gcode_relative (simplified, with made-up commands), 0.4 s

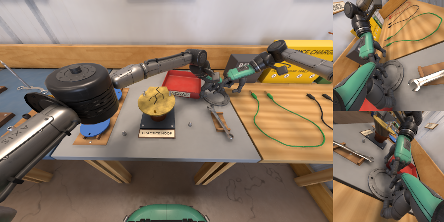R 634 -308 26, 1 6 -100, 14 99 6, 21, tips 17 22 107, 17 72 108, 6 43 74, -10 40 66, -21 39 59. L 602 -207 28, 2 -4 -100, -35 93 -5, 21, tips 17 -22 107, 17 -72 108, 6 -44 74, -10 -40 66, -22 -39 60. Base. Head 0 34. Camera 184 0 370, 68 0 -73, 0 -100 0

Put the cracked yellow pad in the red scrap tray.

T1 G91 G1 X-2.3 Y3.6 Z49.0 A0.5 B1.2 C-3.0 S21.6
T2 G91 G1 X-2.9 Y5.3 Z45.4 A-0.5 B0.7 C2.5 S20.9
